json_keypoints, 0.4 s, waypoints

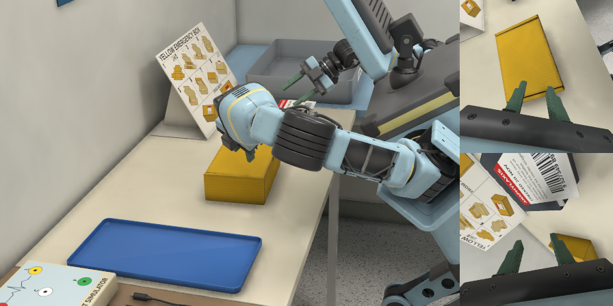R 481 -325 985, 75 35 -55, -66 37 -66, 51. L 509 111 993, 8 -57 -82, -85 39 -35, 37. Base. Camera 85 1540 1690, 28 -86 -42, -96 -29 -4
{"right": {"points": [390.9, -367.8, 1051.8, 504.5, -338.4, 1008.5, 458.2, -312.3, 962.1]}, "left": {"points": [499.6, 179.5, 1091.0, 484.9, 121.6, 983.1, 533.0, 99.7, 1003.2]}, "base": [0.0, 0.0, 0.000]}

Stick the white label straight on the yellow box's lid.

{"right": {"points": [339.8, -451.0, 1031.7, 448.1, -398.5, 1000.6, 409.3, -388.2, 950.0]}, "left": {"points": [519.6, 188.8, 1112.0, 516.5, 159.1, 993.2, 555.4, 132.8, 1009.1]}, "base": [0.3, -0.3, 0.000]}
